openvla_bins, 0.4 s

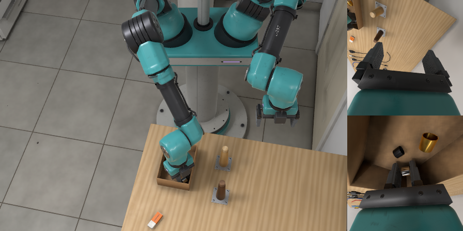R 29 219 1619, 14 63 77, 83 -49 25, 24. L 313 13 1366, 4 52 85, 100 1 -6, 94. Camera 1526, -4 -52 -85

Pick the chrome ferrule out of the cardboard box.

128 128 128 128 128 128 37 128 128 128 128 128 128 255
